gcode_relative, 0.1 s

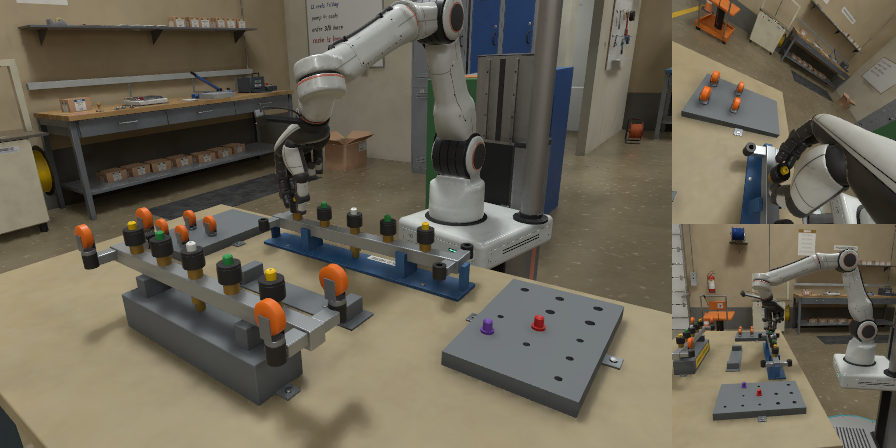R 560 -35 107, -2 0 -100, -24 -97 0, 35, tips 21 38 176, 33 94 178, 9 95 178, -14 56 92, -30 55 84. Base. Camera 1085 815 402, -56 -76 -33, -79 61 -5

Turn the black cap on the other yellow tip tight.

G91 G1 X-0.5 Y-0.3 Z0.0 A-0.1 B0.0 C10.9 S35.1
M100 (ring) 0.0 0.4 1.2
